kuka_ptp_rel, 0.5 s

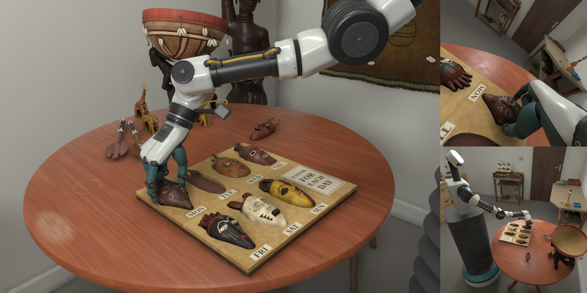R joints 41 12 39 42 -58 -60, 598 -278 36, 1 1 -100, 78 63 1, 37, tips 14 10 124, 15 78 126, 7 45 63, -10 43 56, -22 42 51. Torso joints 422. Base. Camera 526 381 436, -6 -90 -42, -100 8 -4

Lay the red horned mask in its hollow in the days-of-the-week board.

PTP_REL {A1 -3.50, A2 0.72, A3 10.43, A4 -1.51, A5 -5.26, A6 5.27}
GRIP(38.1)
SET_thumb({thumb_x 0.8, thumb_y -6.0, thumb_z 0.1})
SET_index({index_x -0.9, index_y 9.8, index_z 0.1})
SET_middle({middle_x 0.0, middle_y -2.0, middle_z 7.1})
SET_ring({ring_x 0.1, ring_y -2.3, ring_z 4.2})
SET_little({little_x -0.6, little_y -0.5, little_z 2.5})
